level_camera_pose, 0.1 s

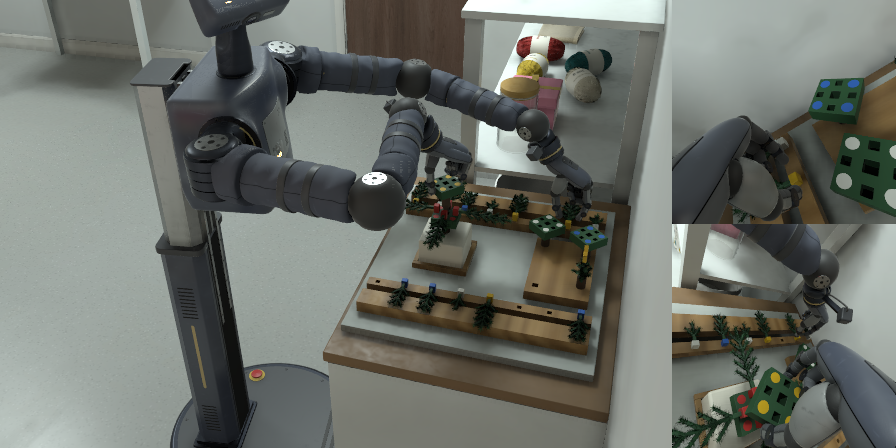R 190 891 1443, 0 100 0, 91 0 42, 35, tips 15 11 125, 15 77 125, 7 45 63, -10 42 56, -22 42 51. L 478 1022 1503, -5 99 -13, -94 0 34, 15, tips 15 -25 124, 15 -68 125, 7 -43 74, -10 -40 66, -22 -39 60. Base. Camera 1100, -3 56 83, 100 5 0
R548723611500600500591500542035t500500500i500500500m500500500r500500500l500500500 L620756626495599487406500534015t500500500i500500500m500500500r500500500l500500500 B500500500

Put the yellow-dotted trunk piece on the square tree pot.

R548723611496600500591503542020t500513499i501489498m500499501 Lm500500499l500500499
